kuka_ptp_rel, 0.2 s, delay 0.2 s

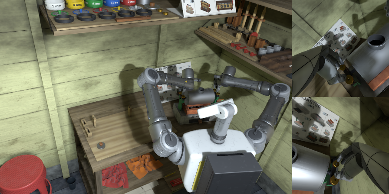R joints 97 69 -93 100 71 -61 68, 754 -313 245, 0 0 -100, 99 -16 0, 32, tips 15 27 135, 26 75 136, 7 75 135, -11 43 71. L joints 113 36 -101 97 75 -61 89, 718 -31 247, 0 0 -100, -100 4 0, 32, tips 15 -26 134, 26 -75 135, 7 -75 135, -11 -43 71. Torso joints 649. Base. Camera -679 480 1202, 81 -14 -58, -12 -99 7

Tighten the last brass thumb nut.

R: PTP_REL {A1 -0.98, A2 1.97, A3 1.65, A4 0.51, A5 5.42, A6 3.81, A7 -12.57}
L: PTP_REL {A1 1.27, A2 -3.73, A3 0.13, A4 -2.87, A5 4.82, A6 -8.43, A7 10.69}
L: GRIP(31.9)
